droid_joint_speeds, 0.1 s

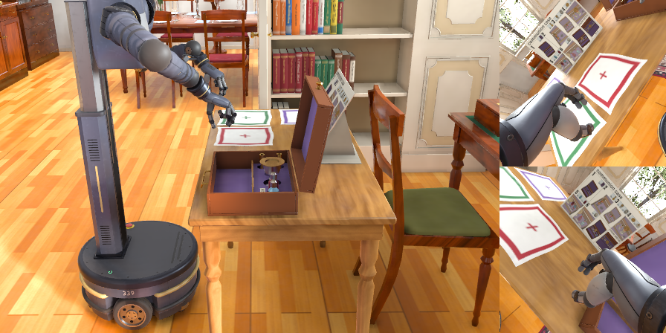R joints 75 61 -116 133 12 -56 85, 403 -181 138, 5 2 -100, 95 30 5, 40, tips 14 19 125, 24 74 126, 6 75 125, -10 41 66, -22 39 60. L joints -18 37 -4 137 31 -71 5, 360 221 143, 2 0 -100, -90 43 -2, 40, tips 15 -19 125, 23 -75 125, 6 -74 125, -10 -40 66, -21 -39 59. Torso joints 771. Base. Camera 500 -2034 742, 0 92 -39, 100 -1 -2

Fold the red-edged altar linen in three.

[-0.25, -0.60, 0.16, -0.06, -0.05, -0.40, 0.16, 0.58, 0.000, 0.000, 0.000, 0.000, 0.000, 0.000, 0.000, 0.000, 0.000, 0.000, 0.000, 0.000, 0.000, 0.000, 0.000, 0.10, -0.36, -0.35, -0.23, -0.56, 0.10, 0.10, 0.58, 0.000, 0.000, 0.000, 0.000, 0.000, 0.000, 0.000, 0.000, 0.000, 0.000, 0.000, 0.000, 0.000, 0.000, 0.000, 0.000, 0.000, 0.000, 0.00]
